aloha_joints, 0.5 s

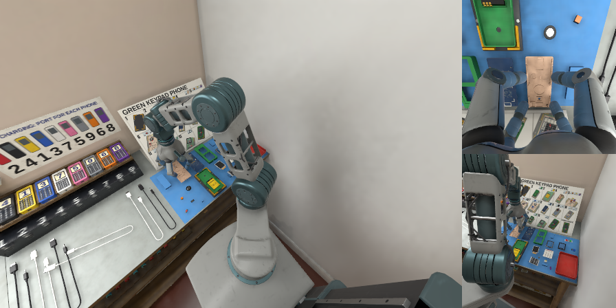R joints 37 -62 18 108 0 54 -29, 526 58 46, 0 0 -100, 58 81 0, 68, tips 0 -44 158, 44 0 158, 0 44 158, -44 0 158. Torso joints 479. Base. Camera 4 119 666, 54 -37 -76, -57 -82 0
[0.646, -1.089, 0.315, 1.883, 0.003, 0.944, -0.508, 0.43, 0.000, -0.044, 0.158, 0.044, 0.000, 0.158, 0.000, 0.044, 0.158, -0.044, 0.000, 0.158, 0.479, 0.000, 0.000, 0.000]

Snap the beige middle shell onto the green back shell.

[0.645, -1.088, 0.330, 1.888, 0.002, 0.925, -0.508, 0.43, 0.000, -0.044, 0.158, 0.044, 0.000, 0.157, 0.000, 0.044, 0.158, -0.044, 0.000, 0.158, 0.479, 0.000, 0.000, 0.000]
